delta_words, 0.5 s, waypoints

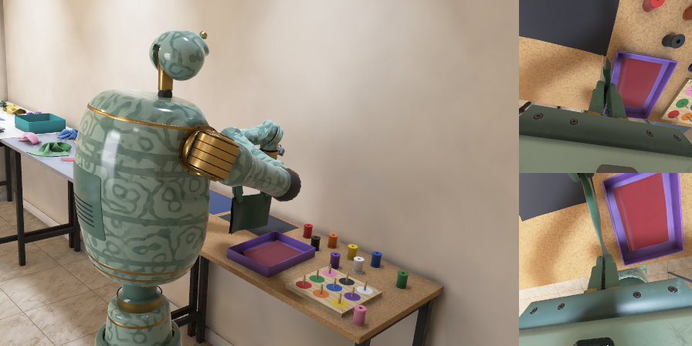R -24 587 1698, 15 98 15, 69 0 -72, 2. L 66 587 1788, 0 100 0, 69 0 -72, 8. Base. Camera 754, 2 28 96, 100 -8 0

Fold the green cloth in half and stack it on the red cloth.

R right 23 near 28 tipnear 3 ccw 1 tipright 2 open 1 L right 21 near 26 tipnear 3 ccw 1 tipright 2 close 4 B500500500
